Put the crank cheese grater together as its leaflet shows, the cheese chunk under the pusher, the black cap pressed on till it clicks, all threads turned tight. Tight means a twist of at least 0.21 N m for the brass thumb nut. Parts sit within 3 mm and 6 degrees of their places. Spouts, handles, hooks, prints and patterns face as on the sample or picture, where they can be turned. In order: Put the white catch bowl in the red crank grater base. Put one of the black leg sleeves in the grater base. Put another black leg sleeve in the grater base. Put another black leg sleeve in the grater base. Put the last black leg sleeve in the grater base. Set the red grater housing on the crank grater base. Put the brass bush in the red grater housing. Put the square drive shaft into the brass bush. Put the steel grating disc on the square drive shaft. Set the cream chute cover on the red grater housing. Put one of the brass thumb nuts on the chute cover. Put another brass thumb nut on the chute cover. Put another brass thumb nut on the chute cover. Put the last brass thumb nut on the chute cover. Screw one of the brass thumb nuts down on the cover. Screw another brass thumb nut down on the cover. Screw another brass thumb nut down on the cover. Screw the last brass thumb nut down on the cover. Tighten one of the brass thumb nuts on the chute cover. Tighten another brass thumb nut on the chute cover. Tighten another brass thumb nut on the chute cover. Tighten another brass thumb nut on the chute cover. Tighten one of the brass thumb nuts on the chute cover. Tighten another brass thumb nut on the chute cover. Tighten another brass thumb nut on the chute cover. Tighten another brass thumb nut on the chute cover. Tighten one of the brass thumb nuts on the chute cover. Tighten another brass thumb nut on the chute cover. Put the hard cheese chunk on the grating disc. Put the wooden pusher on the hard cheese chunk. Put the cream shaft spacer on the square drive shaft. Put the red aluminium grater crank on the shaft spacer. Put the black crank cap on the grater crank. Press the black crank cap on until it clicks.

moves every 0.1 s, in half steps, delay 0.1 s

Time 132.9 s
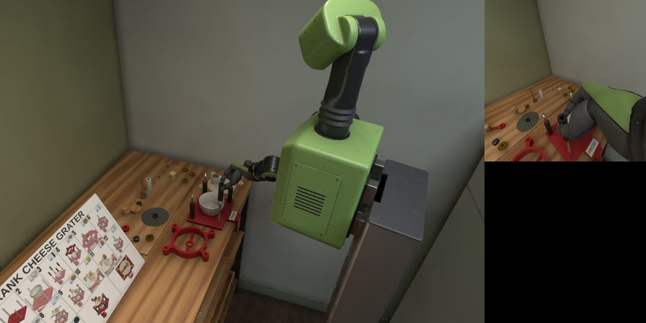C534 R497691500437577487478499597007t516531624i515561625m507545563r490543556e607661471

R498510499
R500510500
R500508500500498500500
R500508500
R500508500
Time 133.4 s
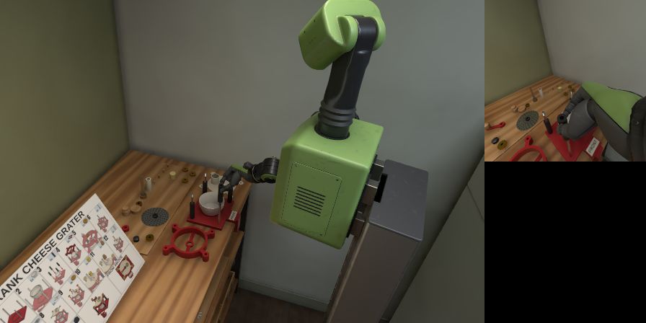C534 R497694500437577486477499597007t516531625i516561625m507545563r490543556e607662470

hold
hold
hold
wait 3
R500500500498502499500
R499502502498504499500
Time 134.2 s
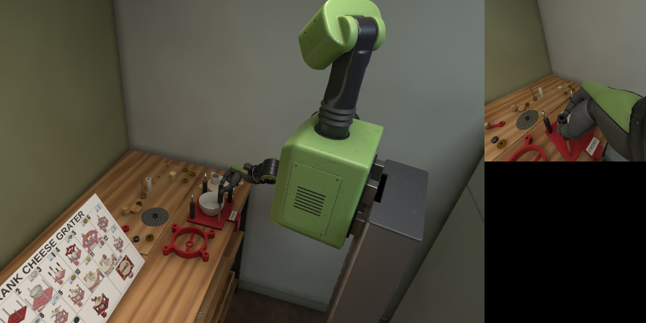C534 R497695500437577486477499597007t516531625i516561625m507545563r490543556e607662469

R499514502498502499500
R500530500498500499500
R500540500
R500546500500498500500
R500548500500496500500
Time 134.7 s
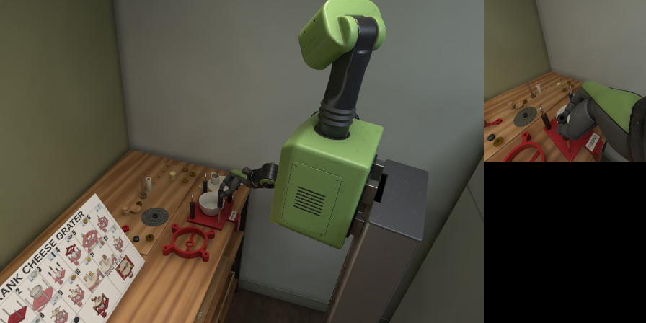C534 R497702500438577485477501597007t516531625i516561625m507545563r490543556e605665465

R500550500
R500550500500498500500
R500548500
R500548500500498500500
R500546500
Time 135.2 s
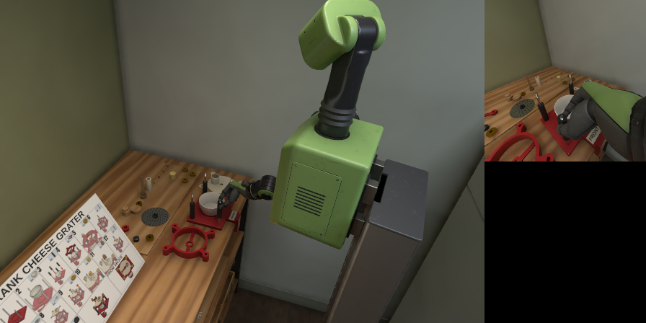C534 R497716500438577483475501597007t516531625i516561625m507545563r490543556e602668459

R500540500
R500532500
R500522500
R500512500
R500506500
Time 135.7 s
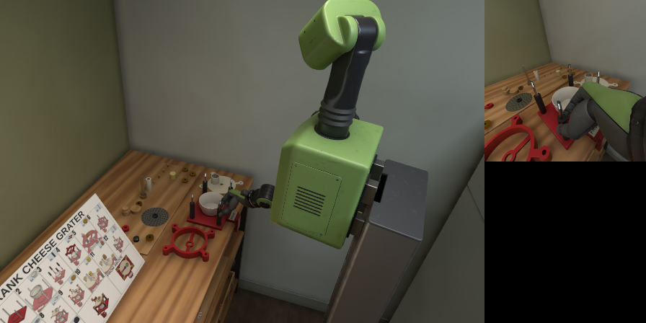C534 R497723500438577483475501597007t516531625i516561625m507545563r490543556e600670456

R500502500
R500502500501500498500
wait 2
R500500500500500500500t500508498i501492498
Rt500503499i500497499
Rt500499500i500501500
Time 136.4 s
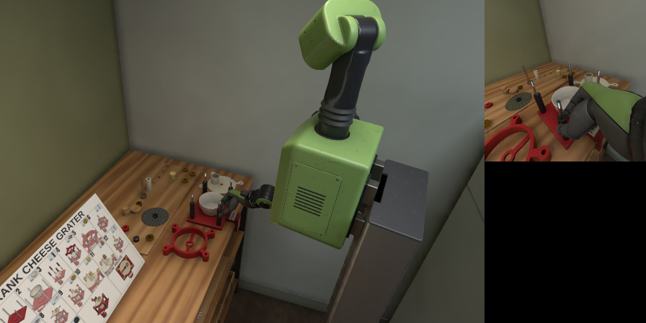C534 R497724500438577483475501597007t516531625i515561625m507545563r490543556e600670456

Rt500498500i500502500
Rt500497500i500503500
Rt500496500i500504500
Rt500493500i500507500m500498503r500498504
Rt500495500m500499504r500499505
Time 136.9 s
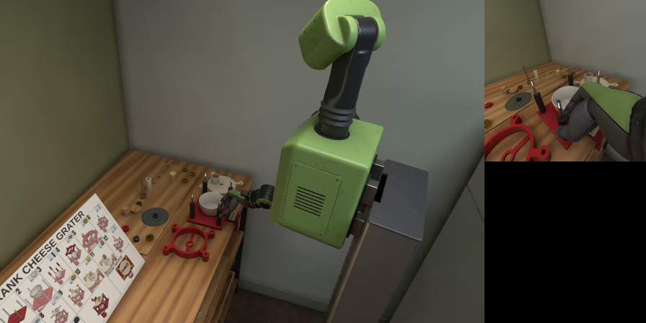C534 R497724500439577483475501597015t516526625i515566625m507545564r490543557e600670456

Rt499497500m499499509r500499505
Rr500499505
R500498500i500501500m500500506r500499504
R504490501r500499504
R508478501
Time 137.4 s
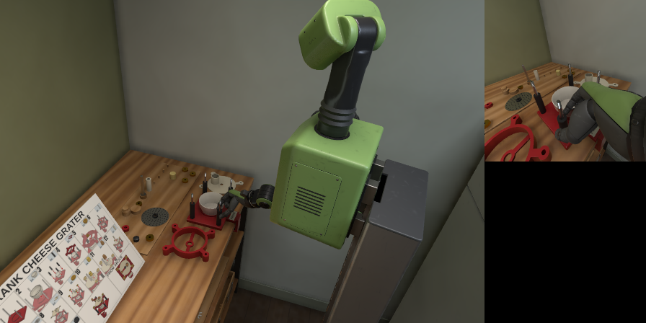C534 R498723500438577483475501597020t515522625i516571625m506543573r490541565e600670457

R520470503
R533468508503496499500
R545478506508488495500
R547488501514480492500
R546498496517474489500
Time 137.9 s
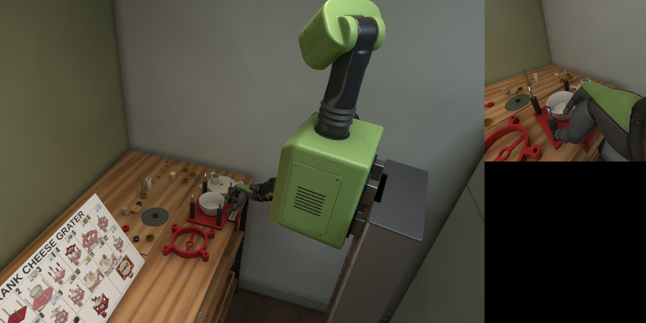C534 R507717501443580483467497594020t515522625i516571625m507543574r490541566e611661465

R543502493519472488500
R542504490518472487500
R542504490518470487500
R540502490517470489500
R539502487517470489500
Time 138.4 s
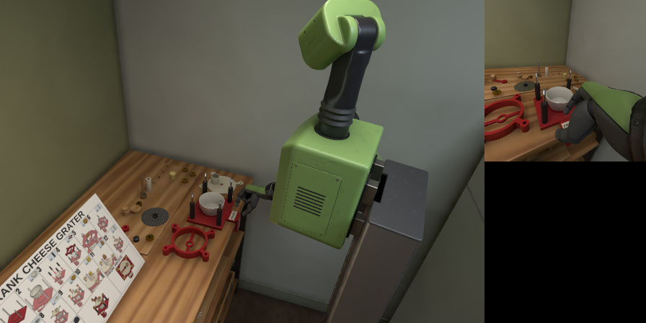C534 R518718500455588483445487582020t515522625i516571625m507543574r490541566e619652471

R540502485514468490500
R539500483514468490500
R539500483514468490500
R537498482512468490500
R538498480512468492500
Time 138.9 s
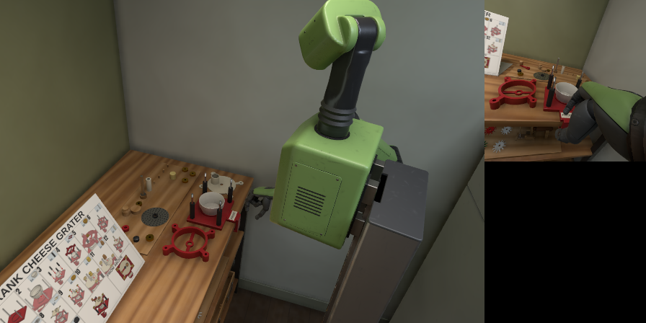C534 R530718495470594485420484558020t515522625i516571625m507543574r490541566e625638480

R536498479511466493500
R536498477509466493500
R537498476509466493500
R535496475508466495500
R533494474507466494500
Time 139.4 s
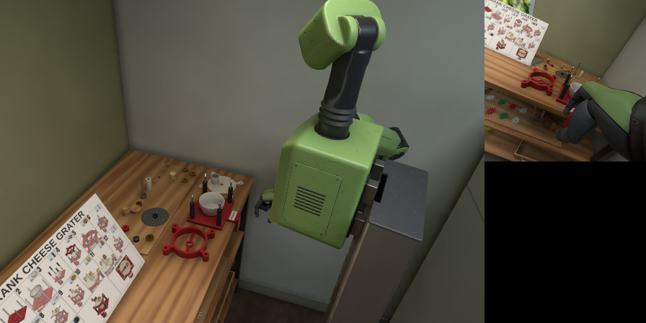C534 R540718489480597486405485528020t515522625i516571625m507543574r490541566e627627487

R531494475504470495500
R526496478503474497500
R519496484503480497500
R513496488503486499500
R507498494500492500500
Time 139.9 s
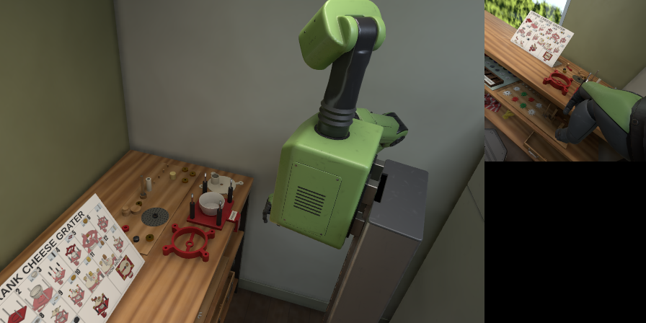C534 R546717484486598486401487508020t515522625i516571625m507543574r490541566e625620493

R503500499
hold
R500500500
hold
Rt500497501i500505501m499500505
Rt500486501i502516502m499504521
Rt500474501i505526501m498525543
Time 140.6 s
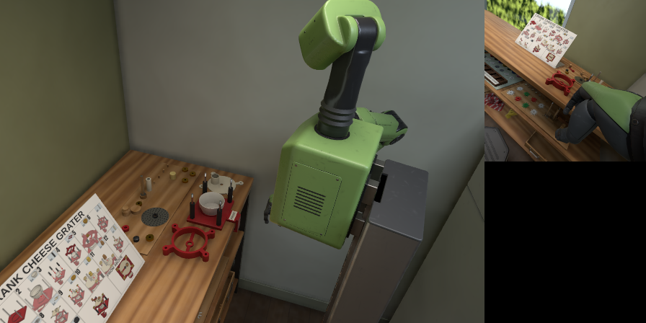C534 R546717483486598485401487506023t515520625i516574626m506543577r490541566e625619494

Rt500473499i507527498m499549545
Rt500479496i506518496m500557527
Rm502535507
Rm502518500
hold
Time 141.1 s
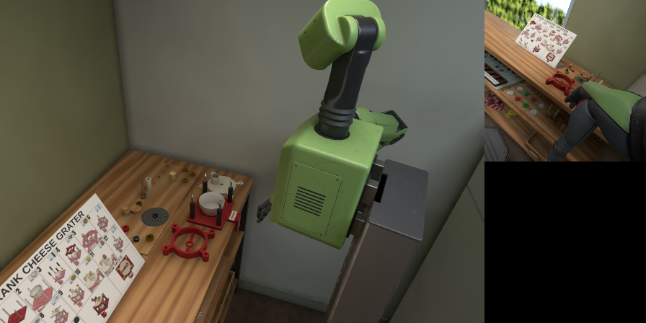C534 R546717483486598485401487506096t515489623i523602626m506601625r490541566e625619494

Rm500504500
hold
hold
B500500504
B500500513
B500500527
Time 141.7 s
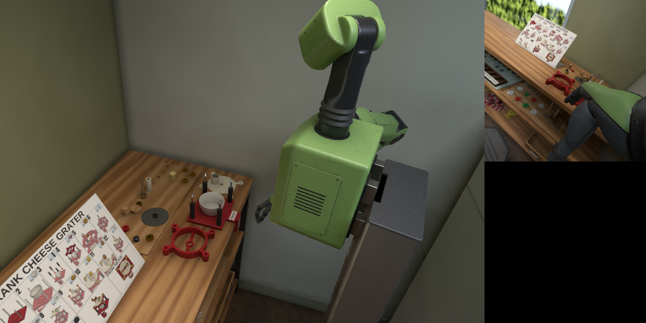C534 R546717483486598485401487505096t515488623i523601626m506606625r490541566e624619495

B500500540
B500500551
B500500559
R498498499 B500500567
B500500573
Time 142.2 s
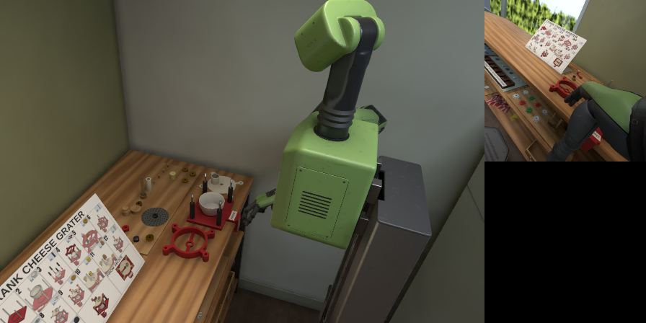C534 R530717480489598483402487488096t515488623i523601626m506606625r490541566e603619505

B500500577
B500500578
B500500577
B500500575
B500500570
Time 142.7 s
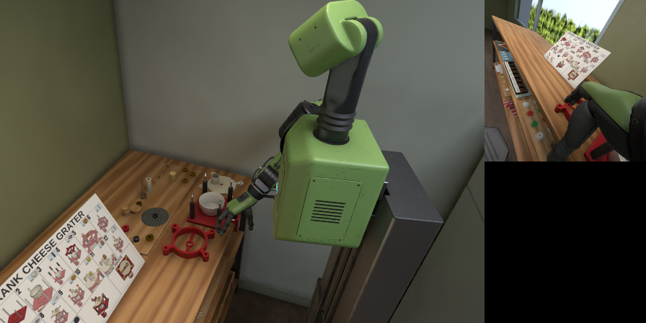C534 R507717468494598480409487460096t515488623i523601626m506606625r490541566e570619513

B500500563
B500500553
B500500543
B500500532
B500500520
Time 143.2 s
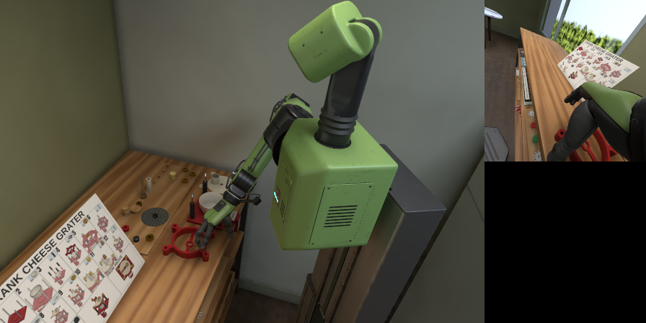C534 R494717456498598480418487444096t515488623i523601626m506606625r490541566e550619513

hold
R503500501
hold
hold
hold
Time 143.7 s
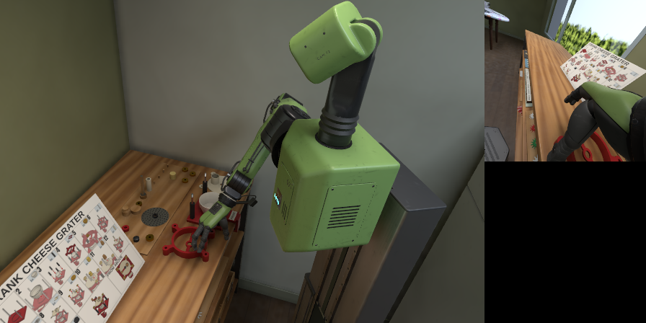C534 R492717454499598480420487441096t515488623i523601626m506606625r490541566e546619512

hold
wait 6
Rt500512502i501497500m500494500
Rt500518502i501491500m500488500
Rt500516501m500488500
Rt500511500i500495498m500488500
